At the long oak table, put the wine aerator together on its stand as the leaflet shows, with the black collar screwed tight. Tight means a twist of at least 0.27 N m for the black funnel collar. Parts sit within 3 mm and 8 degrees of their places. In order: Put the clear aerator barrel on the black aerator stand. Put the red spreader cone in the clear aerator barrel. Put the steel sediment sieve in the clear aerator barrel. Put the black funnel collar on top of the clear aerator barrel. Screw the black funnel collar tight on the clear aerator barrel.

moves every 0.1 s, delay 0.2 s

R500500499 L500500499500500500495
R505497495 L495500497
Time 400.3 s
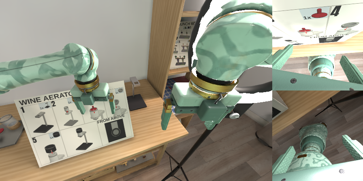C539 R533562289500600500600500501110e603522289 L460581316501600500600499501110e394535289

R512492489 L486499494500500500492
R517488483 L479499491
R521485479 L474499489500500500493
R523484479 L471500488
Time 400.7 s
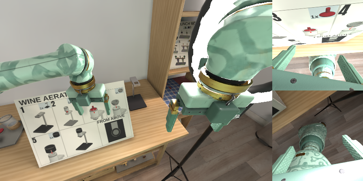C539 R537559284500600500600500501110e607521285 L455581313501600500600499501098e389535285

R523485479 L471499488500500500493
R523485478 L471499488
R523484478 L471499488499500501495
R522485479 L473500489
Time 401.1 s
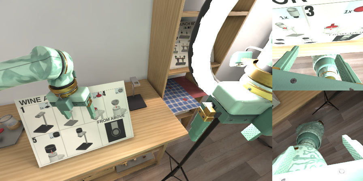C539 R547553275500600501600500501110e616519276 L442581308501600500600499501084e379536275

R519488482 L477500491
R513492488 L485500494500500500500
R505496495 L494499497
R501499499
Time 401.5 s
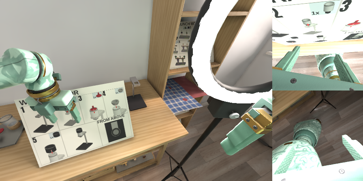C539 R555547268500600501600500501110e623518267 L433581305501600500600499501079e372537266

hold
L500500500
R500497499 L500498500
R500491499e499494501 L500492499e501491499
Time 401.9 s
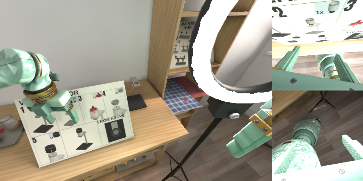C539 R555547268500600500600500501110e623518267 L433581304501600500600499501079e372537266

R500485498501500500500e499488499 L500484499e501481497
R500480498e499483497 L500478499501500500500e502475496
R500474498e498479497 L500474498e502472496
R500474499e498478496 L500474499e502473496
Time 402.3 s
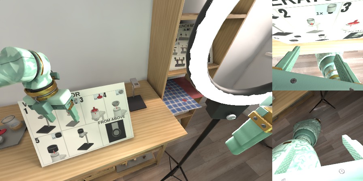C539 R555547269500600501600500501110e622519268 L432580306501600500600499501079e372537267

R500480500e499481496 L500479500e502477497
R500483500e500482496 L500482500e502479498
R500479500e500479495 L500480500e502477497
R500478500e500479495 L500479500e502476497
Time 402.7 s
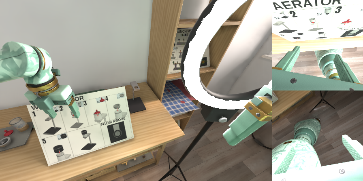C539 R555545272500600501600500501110e622520270 L433579309501600500600499501079e373534269

R500480500e500480496 L500480500e502477498
R500480500e500480496 L500480500e502477498
R500480500e500479496 L500480500e502477498
R500481500e500479496 L500481499e502477498
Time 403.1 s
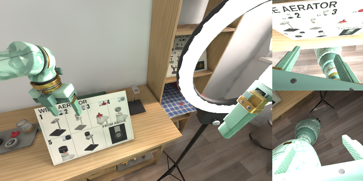C539 R555545276500600501600500501110e622519271 L433579312501600500600499501079e374532270

R500483500e501480496 L500483499e502477498
R500488500500500500500e501485497 L500489500e502482499
L500495501500500500500
hold
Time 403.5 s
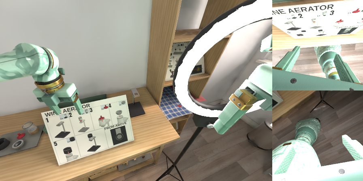C539 R555547278500600501600500501110e622520272 L433581315501600500600499501079e375533272

hold
R500498500
L500499499
hold
